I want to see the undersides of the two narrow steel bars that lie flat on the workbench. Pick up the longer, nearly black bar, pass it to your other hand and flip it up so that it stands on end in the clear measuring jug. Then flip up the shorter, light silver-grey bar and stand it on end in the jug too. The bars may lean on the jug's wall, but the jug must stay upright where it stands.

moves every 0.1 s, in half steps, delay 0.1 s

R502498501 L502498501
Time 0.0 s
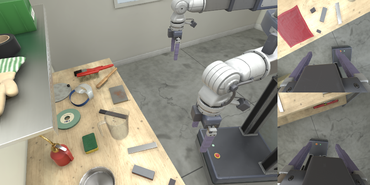C544 R543627450500600500496500600080e568564454 L545627322500600500496500600080e568564332

E491490
E470465
E445435
E428415
E429415
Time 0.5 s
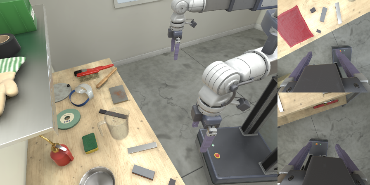C544 R543627450500600500496500600080e568564454 L545627322500600500496500600080e568564332

E447438
hold
hold
hold
hold
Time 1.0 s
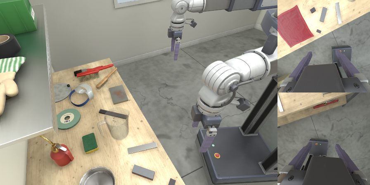C544 R543627450500600500496500600080e568564454 L545627322500600500496500600080e568564332

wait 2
R496498501499498504472 L492498511500502502472
R492498500499494506500 L479498522499502506500
R482498500500486512500 L458496544500506512500
R473496501498480518500 L442496561501508516500
R465494499497476524500 L427494577499510522500
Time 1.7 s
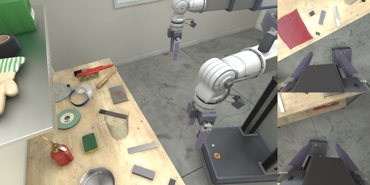C544 R541627449495600500489500599074e569564455 L539627328495600500499500600067e565564339

R462490498494474527500 L419492583499512524500
R460486498494472527500 L416488587499512524500
R460484498492470527500 L414486588499512524500
R460482498490472527500 L416484587499512524500
R460478498490472527500 L414482588499512526500
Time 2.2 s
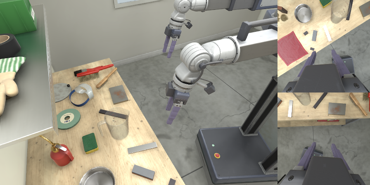C544 R532625449476597492469500595052e572564458 L521625346477597500507501600052e559564353

R460476498488472526500 L415480586499512526500
R460472498486472526500 L416478587499512524500
R459470500485472523500 L417476585499512524500
R460468498485472523500 L416474587499512524500
R460466498485472523500 L416472587499512524500
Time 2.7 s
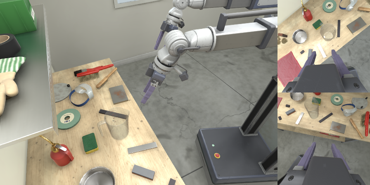C544 R520619448459587472444500583052e571564468 L497621370456590503518506598052e549564373

R460462496483470523500 L416470587499510524500
R460460498481470521500 L417468585499510526500
R460458498479472520500 L417466585499510524500
R460456496480472518500 L417464585499512524500
R460454496480472518500 L419464583499510524500
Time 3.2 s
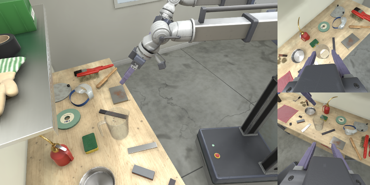C544 R510610447454572449426500567052e563564480 L476614391439579506525512596052e538564389

R460452496478470518500 L424464578499510522500
R462450498476472515500 L435466568500508520500
R462448496476472515500 L453474549499506516500
R460446496475472513500 L471480531500504510500
R460444496475470513500 L487488516
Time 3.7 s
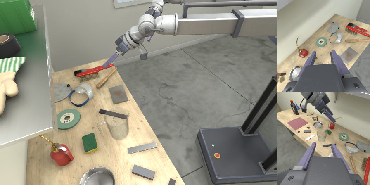C544 R499599446461554426412500547052e548564491 L460607408427568510529517594052e530564400

R460442498473470511500
R460442496474472509500
R462440496474472509500
R462440496474472507500
R462438496472472506500
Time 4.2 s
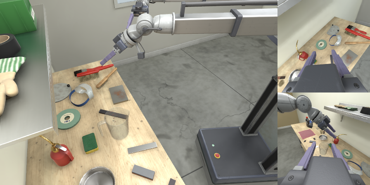C544 R489585446478533408403500523052e526564500 L458607409427567511530517594052e529564401

R464442497475474503500
R470448498477478503500
R478460497483482503500
R489472496489488502500
R496484497
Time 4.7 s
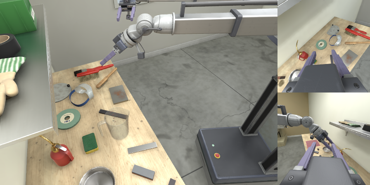C544 R481575445495516401400500505052e510564503 L458607409427567511530517594052e529564401

R502492498498498500500
hold
hold
R502496498
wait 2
R505496497
hold
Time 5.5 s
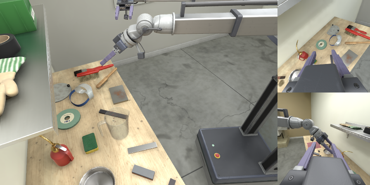C544 R480573445497513401400500503052e507564503 L458607409427567511530517594052e529564401

hold
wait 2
R504500501 L502502498
R504508501e502512500 L504508499e500512500
R504518499e502522500 L504518499e502522500
R502526498e502532500 L502526500e502532500
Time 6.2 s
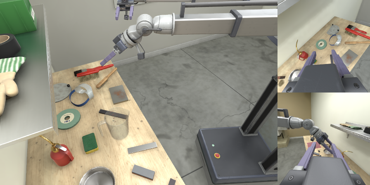C544 R480574445497513401400500503052e507565503 L458608409427567511530517594052e529565401

R502534498e502538500 L502534500e500538500
R502542498e502542500 L502542500e498542502
R504550499e502548500 L502550498e498548502
R504556499e502548498 L502556498e496548501
R502556500e502548500 L502556498500500502500e496548501
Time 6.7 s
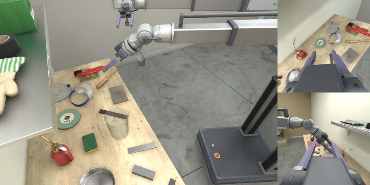C544 R481584445497513401400500503052e507575503 L458617409427567511530517594052e529575401

R502554500e500548500 L504554499e498548502
R502548500e502548500 L504550501e500548500
R504548499e502548500 L502550500e500548500
R504548499e502548500 L502550500e498548500
R504548499e502548500 L502550498e498548500
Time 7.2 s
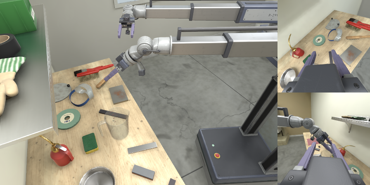C544 R481598445497514401400500503052e507590503 L458631409428568511530517594052e529590401

R502548498e500548500 L502550498e500548500
R502548500e500548500 L502550498e498548500
R502550500e500548500 L502552498e498548500
R502550500e502548500 L502552500e498548500
R504550499e502548498 L502552500e498548500
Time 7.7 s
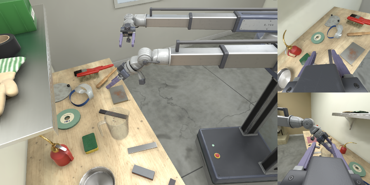C544 R480610445497514401400500503052e507602503 L458644409428568511530517594052e529602401

R504550499e502548498 L504552501e500548500
R502550498e502548498 L504552499e500548500
R502550498e500548500 L502552498e500548500
R502550498e500548500 L502550498e498548500
R504548501e502548500 L502550500e500548500
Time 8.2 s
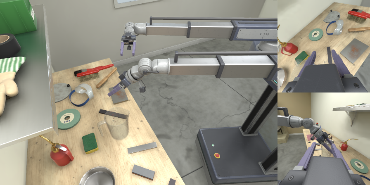C544 R480622445497515401400500503052e507612503 L458655409428568511530517594052e529612401

R502552500e502548500 L502552500e498548500
R502550500e502548500 L502552500e498548500
R502550498e500548500 L502552498e498548500
R502548498e502548498 L502552498e500548500
R504548499e502548500 L502550498e500548500
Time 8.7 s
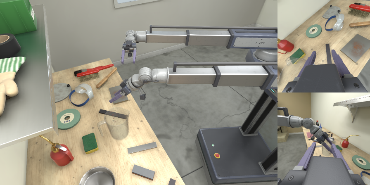C544 R480634445497515401400500503052e507625503 L458668409428568511530517594052e529625401

R502548500e502548500 L502550500e500548500
R502550500e502548500 L502552500e500548500
R502550500e502548500 L502552500e500548500
R504548499e502548500 L502548498e500548500
R504542499e502548500 L504544499e504548499
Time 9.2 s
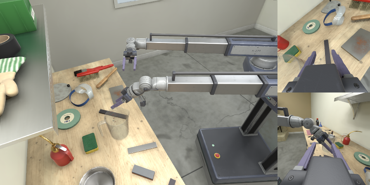C544 R480648445497514401400500503052e507640503 L458682409428568511530517594052e529640401

R502534498e502546500 L504536499e506546499
R502526500e500534500 L502528500e504534499
R502516500e500522500 L502516500e500522500
Re502510500 L502506500e500510500
R502500498500500500500 Le500504500
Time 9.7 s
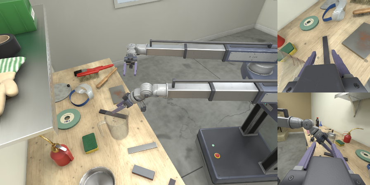C544 R481656445497513401400500503052e507647503 L458689409426567511530517594052e530647401

hold
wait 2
L500502500501500496500
L498510500502500492500
L494524501502498482500
L491532502501498476500
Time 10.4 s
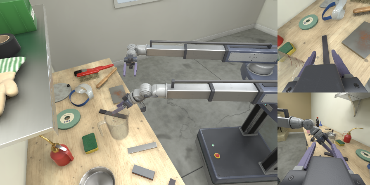C544 R481656445497513401400500503052e507647503 L458691409429569511530516594052e526647401

R502496500 L489536504502498472500
L491534502501498474500
L493526503501496478500
L496520501500498482500
L498512502499498487500
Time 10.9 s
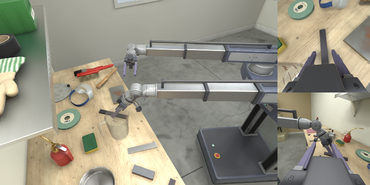C544 R480656445497513401400500503052e507647503 L455700410445583510530508595052e514647402

L498506500500500492500
hold
L502498498500500498500
hold
L502496500500500500460
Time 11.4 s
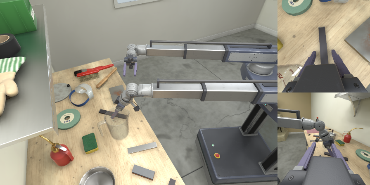C544 R481656445497513401400500503052e507647503 L455702410450586510530507595052e511647402

L500496500500500500460
L500496500500500500460
hold
L502496498500500500460
L502496498500500500466
hold
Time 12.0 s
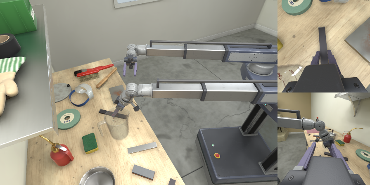C544 R481656445497513401400500503052e507647503 L455702410450586510531507595025e511647402

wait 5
R502488498e502492500 L502488500e500492502
R502474498e502478500 L502474500e500478502
R504456499e502462500 L502456500e502462500
R504442499e502454500 L504442499e506454499
R502432500e500450502 L504430499e513450499
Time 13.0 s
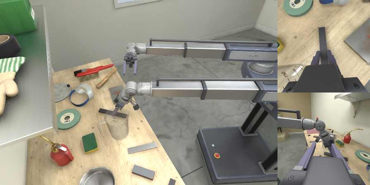C544 R481651445497513401400500503052e508641503 L454697410450586510531507595025e511641402

R502436500e500452502 L502432498e511452498
R502440500e500452500 L502436500e506452499
R502440498e502452500 L502436500e504452501
R502444498e500452500 L502438500e504452501
R504444499e500452500 L502438498e502452500
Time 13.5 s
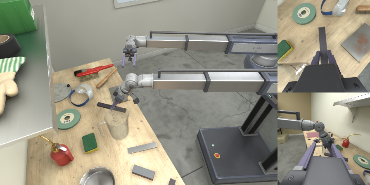C544 R480638445497511401400500503052e507631503 L455684410448585510530507595025e512631402

R504446501e502452500 L502440498e500452500
R502454500e500452500 L504448499e496452501
R502468500e500466500 L504464501e493466503
Re500486498 L502482500e496486501
L502494500500500502500e500502500
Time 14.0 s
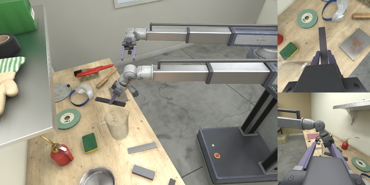C544 R481627445497513401400500503052e507619503 L455673410450586510531507595025e511619402

R502498498 Le500504500
L502496498
hold
hold
L504492499501500504500
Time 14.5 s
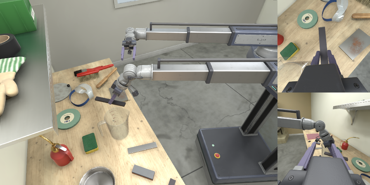C544 R481628445497513401400500503052e508619503 L455673410450586510530507595025e511619402

L506486499502502509500
L511476498505508517500
L513464497507512524500
L515454497510514531500
L517448497510516533500
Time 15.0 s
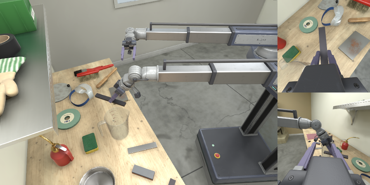C544 R481628445497513401400500503052e508619503 L456668410438577517536508593025e520619398

L519446496512520531500
L522448494512524529500
L526450493513528525500
L530456494514532521500
L530460492513534517500
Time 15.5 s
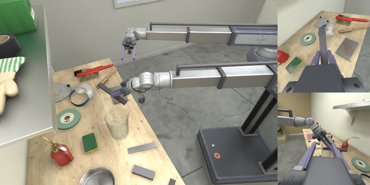C544 R481628445497513401400500503052e507619503 L462656409429559539553508584025e531619385

L530464492512536513500
L532468494512538511500
L532470492512538509500
L532472492511538506500
L534474493511538504500
